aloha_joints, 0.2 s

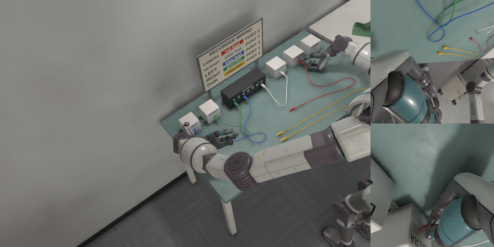R joints 26 26 -8 79 62 -62 149, 766 -287 43, 81 56 -17, -29 14 -95, 0, tips 22 46 153, 24 69 155, 9 56 79. L joints 60 54 -71 51 142 -115 51, 536 425 216, -49 -77 41, 18 37 91, 11, tips 21 -36 153, 23 -80 155, 9 -54 93. Torso joints 553. Base. Camera -248 924 1560, 58 -21 -79, -55 -81 -19
[1.043, 0.949, -1.233, 0.898, 2.473, -2.004, 0.896, 0.09, 0.021, -0.036, 0.153, 0.023, -0.080, 0.155, 0.009, -0.054, 0.093, 0.457, 0.453, -0.148, 1.384, 1.088, -1.089, 2.598, 0.00, 0.022, 0.046, 0.153, 0.024, 0.069, 0.155, 0.009, 0.056, 0.079, 0.553, 0.000, 0.000, 0.000]

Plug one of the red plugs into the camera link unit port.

[1.044, 0.945, -1.234, 0.892, 2.472, -2.006, 0.895, 0.09, 0.021, -0.036, 0.153, 0.023, -0.080, 0.155, 0.009, -0.054, 0.092, 0.463, 0.450, -0.149, 1.375, 1.087, -1.086, 2.596, 0.00, 0.022, 0.045, 0.153, 0.024, 0.068, 0.155, 0.009, 0.056, 0.078, 0.553, 0.000, 0.000, 0.000]
